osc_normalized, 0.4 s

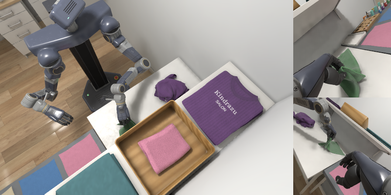R 372 -325 183, 30 17 -94, 81 47 35, 36, tips 15 21 124, 21 72 125, 4 72 125, -13 73 122, -28 74 109. L 576 -54 119, 23 -10 -97, -88 41 -25, 0, tips 17 -42 123, 22 -59 126, 4 -57 125, -13 -52 122, -28 -54 110. Base. Camera 909 -93 1286, -30 21 -93, 58 81 0

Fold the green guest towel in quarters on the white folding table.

[-0.004, 0.001, 0.002, 0.000, 0.000, 0.000, 0.26, 0.000, 0.000, 0.000, 0.000, 0.000, 0.000, 0.000, 0.000, 0.000, 0.000, 0.000, 0.000, 0.000, 0.000, 0.000, -0.004, -0.001, 0.002, 0.000, 0.000, 0.000, 1.00, 0.000, 0.000, 0.000, 0.000, 0.000, 0.000, 0.000, 0.000, 0.000, 0.000, 0.000, 0.000, 0.000, 0.000, 0.000, -0.340, -0.036, 0.000]
